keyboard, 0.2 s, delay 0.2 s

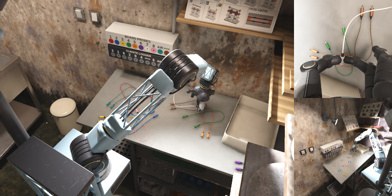R 308 1124 1011, -6 100 4, 5 -3 100, 4, tips 0 -16 157, 30 95 176, 0 11 160, -30 95 176. Base. Camera 1239, -1 72 70, 100 2 0

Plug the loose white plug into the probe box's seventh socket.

> a46 r35 w8 i4 q11 j2 x4
